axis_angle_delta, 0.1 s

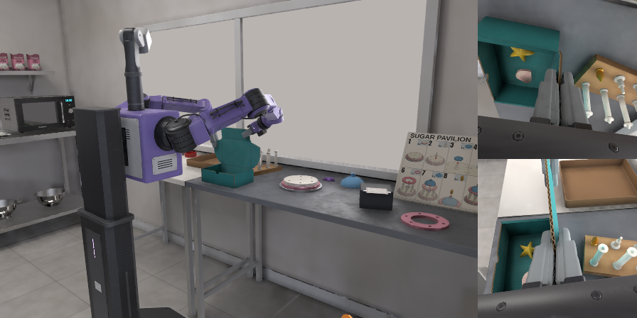R 626 -44 237, 4 87 -50, 99 4 16, 6. L 621 166 165, 2 -36 -93, 100 5 0, 6. Base. Camera -740 -1252 505, 72 66 -21, 67 -74 -2

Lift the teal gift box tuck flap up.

right position: -1.2 -0.1 -0.5; rotation: 0.04 -1.00 0.01 23.6; gripper: 0.4
left position: 0.0 0.0 0.0; rotation: 0.06 0.38 -0.92 0.1; gripper: 0.4
base: 0.0 0.0 0.0
